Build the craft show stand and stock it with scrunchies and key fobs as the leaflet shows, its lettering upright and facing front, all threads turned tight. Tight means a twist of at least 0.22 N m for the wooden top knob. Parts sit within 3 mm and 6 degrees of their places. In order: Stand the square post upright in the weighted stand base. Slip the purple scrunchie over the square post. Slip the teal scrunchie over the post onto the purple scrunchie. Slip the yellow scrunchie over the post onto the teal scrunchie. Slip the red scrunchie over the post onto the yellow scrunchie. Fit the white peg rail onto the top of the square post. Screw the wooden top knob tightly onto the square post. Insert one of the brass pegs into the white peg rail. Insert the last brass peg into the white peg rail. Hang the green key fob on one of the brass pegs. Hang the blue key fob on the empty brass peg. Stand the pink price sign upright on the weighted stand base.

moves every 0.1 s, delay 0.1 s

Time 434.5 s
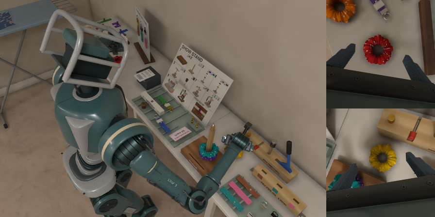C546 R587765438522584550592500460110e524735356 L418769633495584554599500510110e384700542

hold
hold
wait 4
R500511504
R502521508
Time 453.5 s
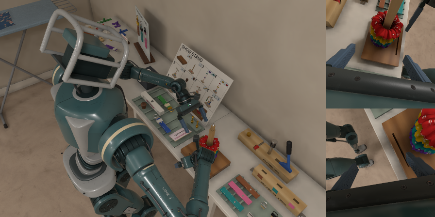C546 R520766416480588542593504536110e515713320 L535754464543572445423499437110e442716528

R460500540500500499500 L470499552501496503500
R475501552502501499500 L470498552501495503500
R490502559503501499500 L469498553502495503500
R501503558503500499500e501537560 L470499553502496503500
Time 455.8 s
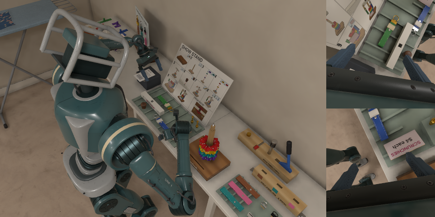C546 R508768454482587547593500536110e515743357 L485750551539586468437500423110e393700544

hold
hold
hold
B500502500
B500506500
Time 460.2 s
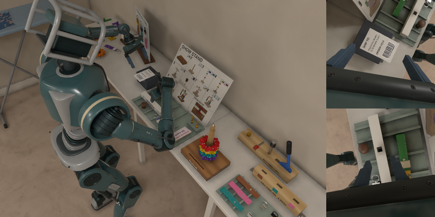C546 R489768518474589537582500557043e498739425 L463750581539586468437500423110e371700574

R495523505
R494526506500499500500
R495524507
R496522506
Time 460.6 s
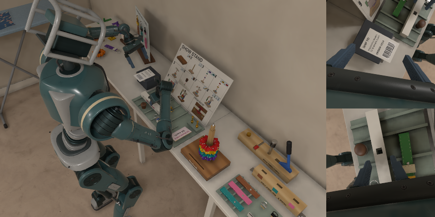C546 R487779520474589537582500558043e495741426 L463750581539586468437500423110e371700574

R497518504
R498510502
hold
hold
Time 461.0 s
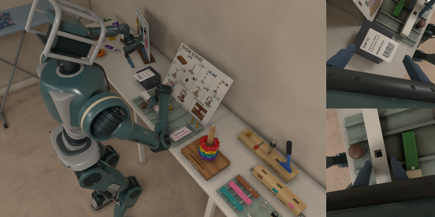C546 R486784521474589537582500558043e493742427 L463750581539586468437500423110e371700574

R500500500500500500460
R500500500500500500460
R500500500500500500460
R500500500500500500465
hold
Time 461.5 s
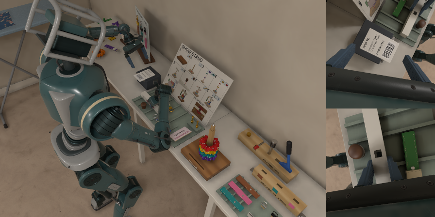C546 R486784521474589537582500558030e493742427 L463750581539586468437500423110e371700574

hold
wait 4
R501485500
R503471496e506496500
R511465482498501500500
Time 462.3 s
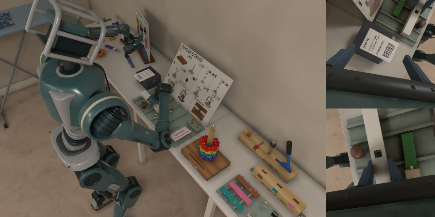C546 R487777521474589537582500557030e495741427 L463751581539586468437500423110e371700574

R518467466495502501500
R523469455494501501500
R523472450494501501500
R522472448495501501500e515491463
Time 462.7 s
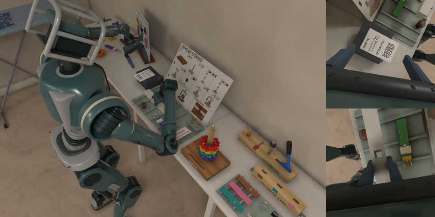C546 R496763502474591531584505555030e503737415 L463750581539586468437500423110e371700574

R519472447496501502500
R517472445497501502500
R514472446497500502500e515476453
R512471447e513472452
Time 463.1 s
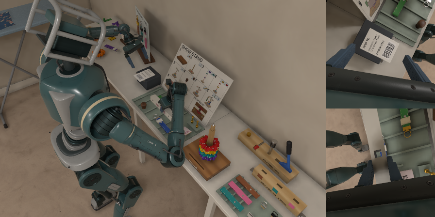C546 R502751479472592527584510553030e509730396 L463750581539586468437500423110e371700574

R512470446498501501500
R512471445499501501500
R511472446500500502500
R512471446
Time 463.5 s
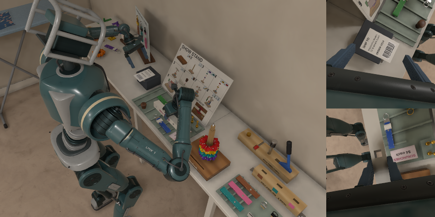C546 R507737455471592527585512552030e509718374 L463750581539586468437500423110e371700574

R514471447501499501500
R517473452502499500500
R519476456502499500500
R525478459502499500500e481460467
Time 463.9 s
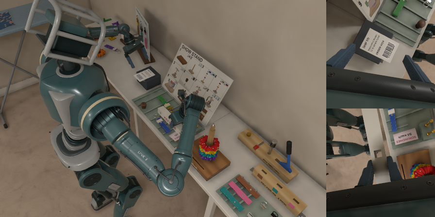C546 R514725434470591529584511553030e501700353 L463750581539586468437500423110e371700574

R532479463503499499500
R535482469503499498500e492489490
R534488480503498498500e500479497
R531492488502498499500e499447496 Le499498500
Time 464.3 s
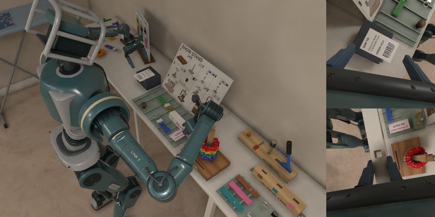C546 R528717421471590533583507556030e498690347 L463750581539586468437500423110e371700574

R532493489502499499500e498430499
R535496493503499499500e503437511
R542497496503499498500e511448523
R543499499502499498500e516464528
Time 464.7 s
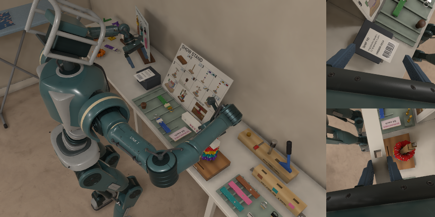C546 R544715417472589536582503557030e500662352 L463750581539586468437500423110e371700574

R534506504502499498500
R523512506
R512509504
hold
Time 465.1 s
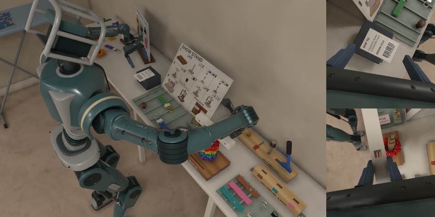C546 R555718419473589537581501559030e506657361 L463750581539586468437500423110e371700574

hold
R499500499
hold
hold
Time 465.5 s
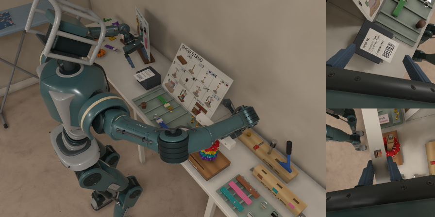C546 R555718419473589537581500559030e506658361 L463750581539586468437500423110e371700574

R501500511
R502500523
R503500529
R502502528
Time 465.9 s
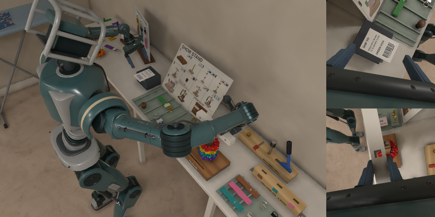C546 R556718427473589536581501559030e509655367 L463751581539586468437500423110e371700574

R501508518501500500500
R501513508
R501510502
hold
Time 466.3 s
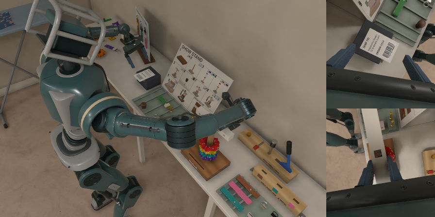C546 R556722433473589537581500559030e512655371 L463750581539586468437500423110e371700574

hold
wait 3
R499500501
R499501501
R500503501
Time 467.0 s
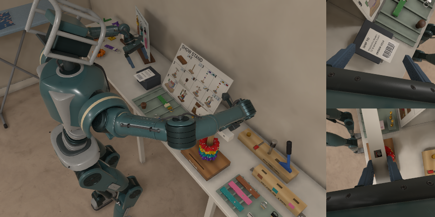C546 R556723433473589537581500559030e512655370 L463750581539586468437500423110e371700574

R500505500
R500506500
R500506500
R500505500
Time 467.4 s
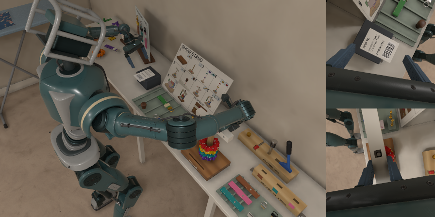C546 R556725433473589537581500559030e512656371 L463750581539586468437500423110e371700574

R500505500
R500505500
R500505500
R500505500
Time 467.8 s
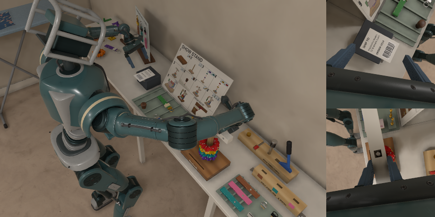C546 R556728433473589537581500559030e513657371 L463750581539586468437500423110e371700574

R500505500
R500505500
R500506500
R500506500
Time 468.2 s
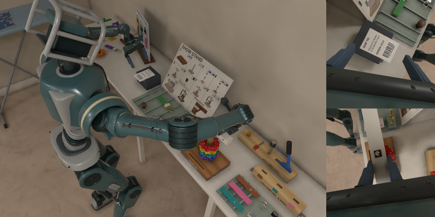C546 R556730433473589537581500559030e513657371 L463750581539586468437500423110e371700574

R500500500
hold
hold
hold
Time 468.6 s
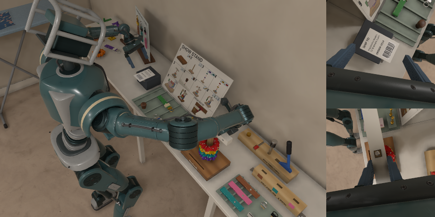C546 R556730433473589537581500559030e513657371 L463750581539586468437500423110e371700574

hold
hold
R500500499500500500516
hold
hold
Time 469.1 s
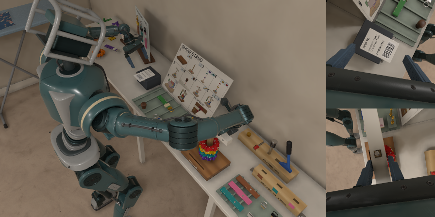C546 R556730433473589537581500559043e513657371 L463750581539586468437500423110e371700574

hold
hold
R502491499
R503479497
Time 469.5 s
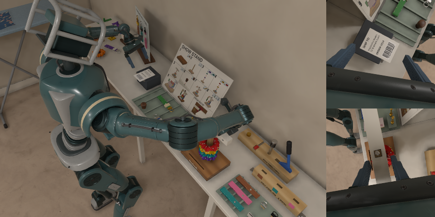C546 R556728433473589537581500559046e513657371 L463750581539586468437500423110e371700574

R501474488500502500500
R499476476500504500503
R495488462500507501500
R491502451499510502500
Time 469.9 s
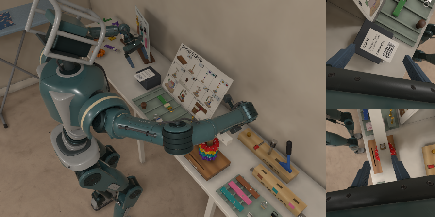C546 R556719422475589539585500553049e507657362 L463750581539586468437500423110e371700574

R489510457499509502500
R490511471500506502500
R492509480500504502500
R493509483499503502500e489516487
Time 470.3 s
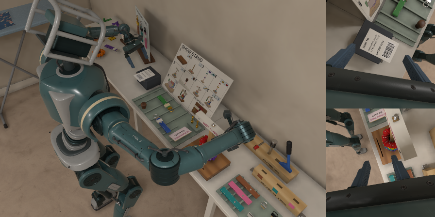C546 R551723407477588542590503543049e498671348 L463750581539586468437500423110e371700574

R492509483500503502500e488492492
R488513480500504503500e486471496
R482521473500507504500e484466497
R477528469501508506500e484475496
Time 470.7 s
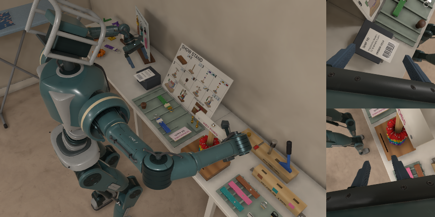C546 R546730397477587544593506536049e492662346 L463750581539586468437500423110e371700574

R471535472502507507500
R466542480502506509500
R463545492503504510500
R461546503504502510500
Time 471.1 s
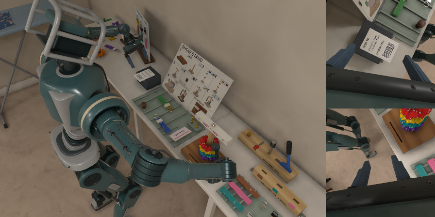C546 R532747389471581550595516528049e489661344 L463750581539586468437500423110e371700574

R462543515503499509500
R463539524503497509500
R464534532503496508500
R466530538503494506500
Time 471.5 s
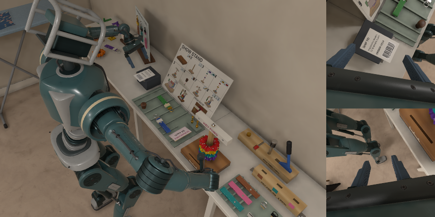C546 R516765399459574553591527532049e493672344 L463750581539586468437500423110e371700574

R468525544503492505500
R470520547503491504500
R470516549503490503500
R472513550503489502500
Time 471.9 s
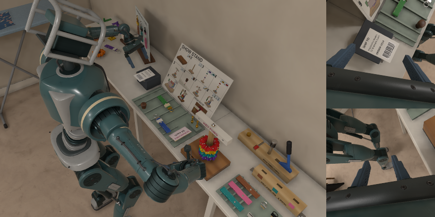C546 R502775419447568550583532546049e497690347 L463750581539586468437500423110e371700574

R473509552502488501500
R475506551502488499500
R474503552502487498500
R474501553502486497500
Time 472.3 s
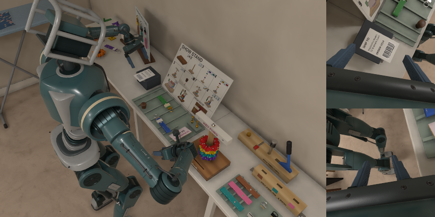C546 R490779443438567540572530562049e501711357 L463750581539586468437500423110e371700574

R475498552502485496500
R476497551501485495500
R476495552501484493500
R476493552502483490500
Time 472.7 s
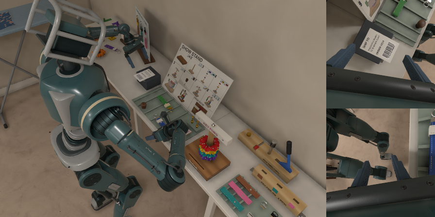C546 R480778466435571526557524579049e506726380 L463750581539587468437500423110e371700574

R478492551502482488500
R478491552502481486500e509504573
R481491552502480484500e507494576
R483491552502479481500
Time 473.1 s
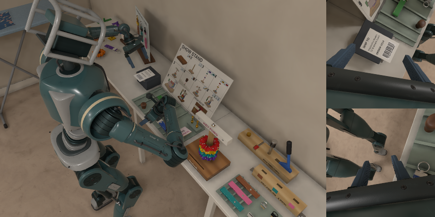C546 R471775490446584509535512593049e510729411 L463750581539586468437500423110e371700574

R488492549502479478500
R493492547503479476500
R499492544504480475500
R504494539504483476500
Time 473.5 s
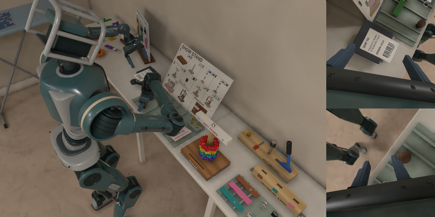C546 R469771511478598499506502600049e506720442 L463750581539586468437500423110e371700574

R505496530503487481500
R504497522502491486500
R503498510501496493500
R501499503
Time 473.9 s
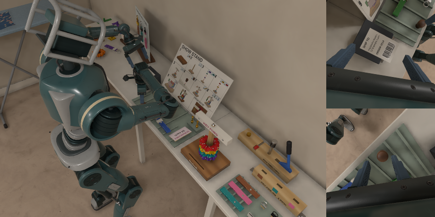C546 R472769521500600499492501600049e502713454 L463750581539586468437500423110e371700574

hold
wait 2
R500502500
R503511500
R505520500500501500500
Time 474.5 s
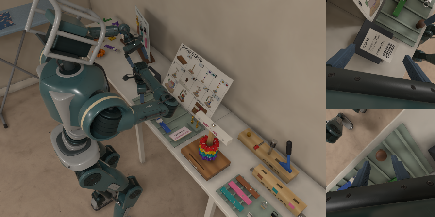C546 R472770521500600500492500600049e502714453 L463750581539586468437500423110e371700574

R504523500
R503523500
R502520501
R500517500
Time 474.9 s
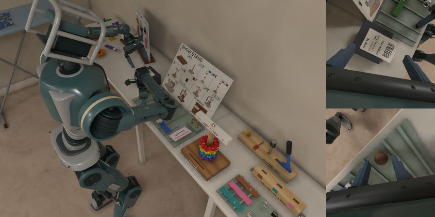C546 R474780521500600500493500600049e500718452 L463750581539586468437500423110e371700574

R499509500
hold
R500500500
R500500500501501500460
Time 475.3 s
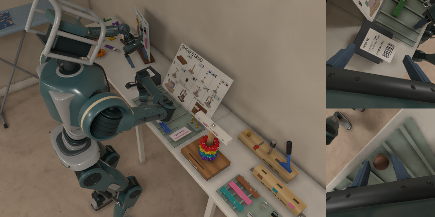C546 R474783521500600500492500600049e499718452 L463750581539586468437500423110e371700574

R500501500500501500460
R500501500500500500460
R500500500500500500462
hold
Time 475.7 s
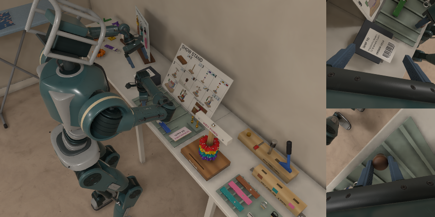C546 R474784521500600500493500600032e499719452 L463750581539586468437500423110e371700574

hold
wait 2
R500487500
R500473500
R501463500500499500500e508487501
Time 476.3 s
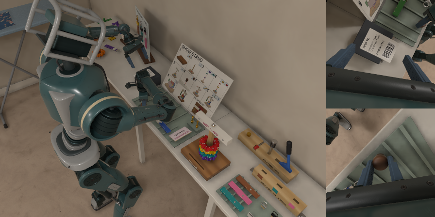C546 R474780521500600500493500600032e501716452 L463750581539586468437500423110e371700574

R501459499e507486502
R501463499
R501472499
R500486500
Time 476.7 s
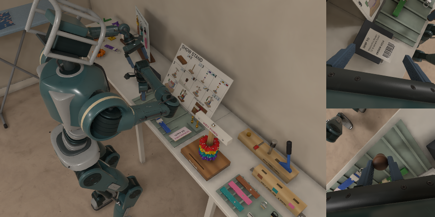C546 R474763521500600500493500600032e504710453 L463750581539586468437500423110e371700574

hold
R500500500
hold
hold
B499497498
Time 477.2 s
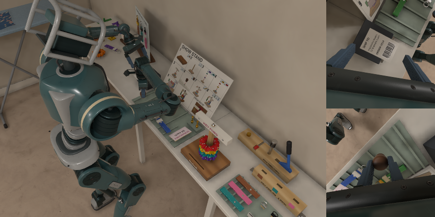C546 R474761521500600500493500600032e504710453 L463750581539586468437500423110e371700574

B498493494
B496487490
B494482486
B493478482
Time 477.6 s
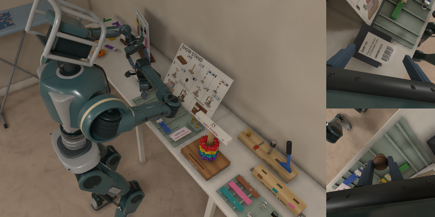C546 R477761516500600500495500600032e506710445 L467751576538586467435500424110e376700570

B492474479
B491470477
B489468475
B488466473
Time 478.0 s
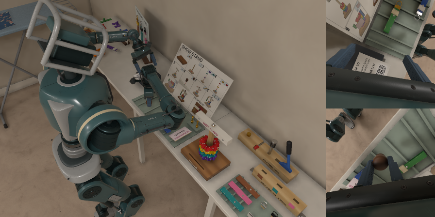C546 R485761499500600500502500600032e509710425 L479751559536586465430500429110e389700559

B488465472
B489465471
B489465472
B489466473
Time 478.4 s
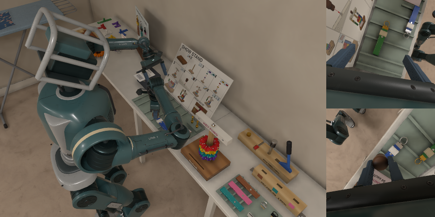C546 R494761475500600500510500599032e512710400 L494750537533586462424500435110e403700544

B489468475
B490471477
B492474479
B493478482
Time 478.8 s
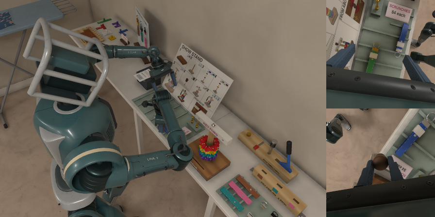C546 R500761454500600500518500598032e512710379 L504750515530587460419500441110e415700531

B494482485
B496487489
B498492494
hold
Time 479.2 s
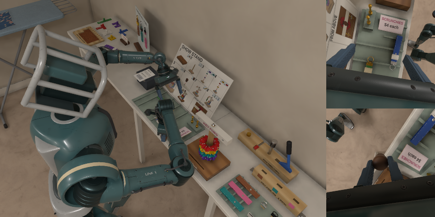C546 R503761443500600500522500598032e512710369 L510750504528587458417500444110e420700524

hold
hold
hold
hold
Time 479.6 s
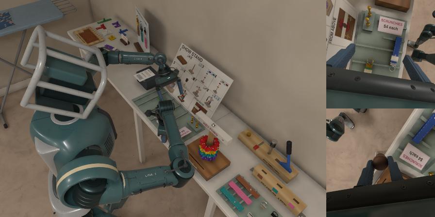C546 R503761443500600500522500598032e512710370 L510750504528586458417500444110e420700524

hold
hold
R502486495498497499500 L511503494501494501460
R506471489496495499500 L523507487502488502460
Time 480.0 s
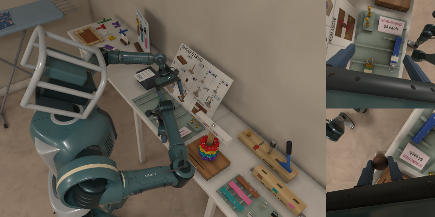C546 R503759442501600499520501598032e513708369 L511751503529587460419500441106e421700524

R514459486496493499500 L534510481502482502460
R521452485495492499500e513461493 L541512478502478502460
R528452487495491500500e513449493 L543513476501476500460
R535454490497492501500e509454494 L542512476500477498460
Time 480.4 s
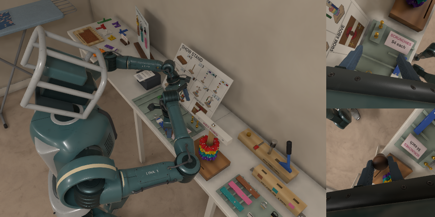C546 R512739436502600493509507599032e518692367 L528756493537589472441499420070e434704519

R541459494499493501500e505461494 L534509481499481497460
R544464498501493501500e501467497 L523506488498487497467
R548468501502493501500e499475501 L512504494499493498500e507505495
R551471503503494500500
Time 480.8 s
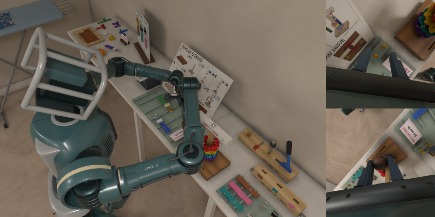C546 R531721434500600494499506600032e519678366 L539760487545587479459500409034e441708515

R552475505504494500500
R550482506504494500500
R536496506503496499500
R521510504502498499500
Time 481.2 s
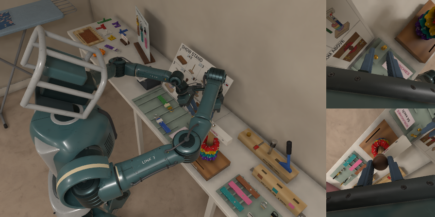C546 R551713436499600499491501600032e516672372 L539760487545587479459500409028e441707515

R510511502501499499500
hold
hold
hold
